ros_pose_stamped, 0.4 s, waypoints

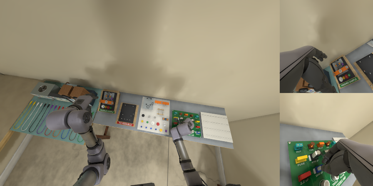R 300 -397 69, 0 0 -100, 42 -91 0, 3, tips 15 38 125, 21 56 125, 5 56 125, -11 40 66, -27 38 59. L 428 265 374, 7 6 -100, -99 15 -6, 96, tips 15 12 123, 26 -105 124, 5 -106 125, -16 -106 122, -40 -102 103. Base. Head -6 64. Camera 221 -6 930, 43 -4 -90, -10 -100 0
right_pose: {position: {x: 0.3003, y: -0.3968, z: 0.0694}, orientation: {x: -0.977, y: -0.213, z: 0.001, w: 0.001}}
right_gripper: {position: 0.0028}
right_thumb: {thumb_x: 0.0149, thumb_y: 0.0379, thumb_z: 0.1248}
right_index: {index_x: 0.0212, index_y: 0.0557, index_z: 0.1254}
right_middle: {middle_x: 0.0050, middle_y: 0.0556, middle_z: 0.1252}
right_ring: {ring_x: -0.0113, ring_y: 0.0401, ring_z: 0.0657}
right_little: {little_x: -0.0271, little_y: 0.0380, little_z: 0.0591}
left_pose: {position: {x: 0.4276, y: 0.2647, z: 0.3737}, orientation: {x: -0.651, y: 0.758, z: 0.002, w: 0.045}}
left_gripper: {position: 0.0960}
left_thumb: {thumb_x: 0.0150, thumb_y: 0.0122, thumb_z: 0.1230}
left_index: {index_x: 0.0259, index_y: -0.1054, index_z: 0.1244}
left_middle: {middle_x: 0.0050, middle_y: -0.1062, middle_z: 0.1253}
left_ring: {ring_x: -0.0161, ring_y: -0.1063, ring_z: 0.1217}
left_little: {little_x: -0.0397, little_y: -0.1019, little_z: 0.1032}
base: {forward: 0.0000, left: 0.0000, turn_left: 0.000}
head: {pan: -0.099, tilt: 1.122}

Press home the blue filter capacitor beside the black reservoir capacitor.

right_pose: {position: {x: 0.2992, y: -0.3964, z: 0.0565}, orientation: {x: -0.977, y: -0.213, z: 0.000, w: 0.001}}
right_gripper: {position: 0.0021}
right_thumb: {thumb_x: 0.0150, thumb_y: 0.0382, thumb_z: 0.1247}
right_index: {index_x: 0.0212, index_y: 0.0556, index_z: 0.1251}
right_middle: {middle_x: 0.0050, middle_y: 0.0554, middle_z: 0.1259}
right_ring: {ring_x: -0.0115, ring_y: 0.0401, ring_z: 0.0661}
right_little: {little_x: -0.0274, little_y: 0.0380, little_z: 0.0586}
left_pose: {position: {x: 0.4274, y: 0.2641, z: 0.3731}, orientation: {x: -0.651, y: 0.758, z: 0.002, w: 0.045}}
left_thumb: {thumb_x: 0.0150, thumb_y: 0.0119, thumb_z: 0.1231}
left_little: {little_x: -0.0400, little_y: -0.1020, little_z: 0.1027}
base: {forward: 0.0000, left: -0.0002, turn_left: 0.000}
